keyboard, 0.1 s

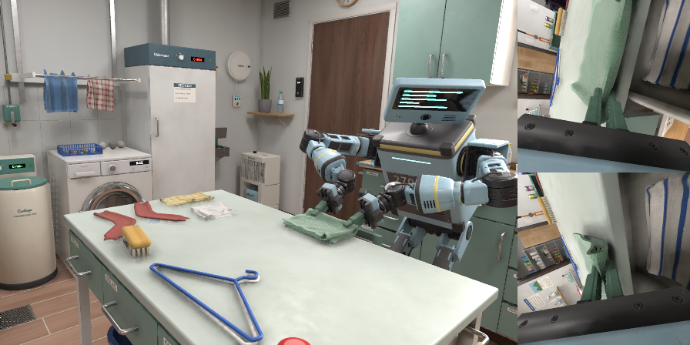R 221 414 1304, -64 50 -59, 38 87 32, 8. L 314 413 1191, -83 47 -31, 38 87 31, 8. Base. Camera 1300, 1 20 98, 100 -3 0

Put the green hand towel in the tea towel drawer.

R> r4 w1 x8 L> d1 r4 w1 i1 l1 x8
